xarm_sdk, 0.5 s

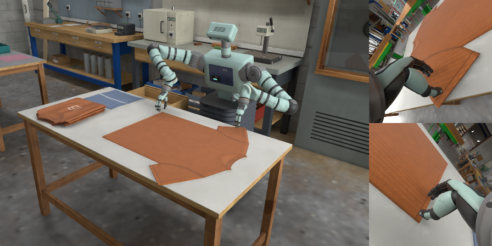R 521 -183 840, 0 0 -100, 100 0 0, 40, tips 13 15 104, 17 67 105, 4 66 105. L 412 304 841, 0 0 -100, -94 -34 0, 43, tips 13 -13 105, 17 -69 106, 4 -67 105. Base. Camera 1951 1064 1575, -73 -55 -40, -61 79 3
right.set_servo_cartesian([520.9, -182.8, 839.6, -179.9, 0.1, 90.0])
right.set_gripper_position(417)
right.move_thumb(12.8, 14.7, 104.2)
right.move_index(17.3, 67.3, 105.3)
right.move_middle(3.7, 66.4, 105.2)
left.set_servo_cartesian([412.3, 304.0, 840.8, -179.8, 0.0, -70.2])
left.set_gripper_position(451)
left.move_thumb(12.8, -12.7, 104.6)
left.move_index(17.3, -69.4, 105.5)
left.move_middle(3.7, -66.6, 105.3)
base.move(0.0, 0.0, 0.0)

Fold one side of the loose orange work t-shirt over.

right.set_servo_cartesian([520.0, -182.5, 836.2, -179.9, 0.1, 90.0])
right.set_gripper_position(438)
right.move_thumb(12.9, 12.1, 104.7)
right.move_index(17.3, 66.3, 105.3)
right.move_middle(3.6, 66.3, 105.3)
left.set_servo_cartesian([411.5, 303.3, 837.1, -179.8, 0.0, -70.2])
left.set_gripper_position(446)
left.move_thumb(12.8, -11.7, 104.6)
left.move_index(17.3, -67.0, 105.0)
left.move_middle(3.7, -66.7, 105.1)
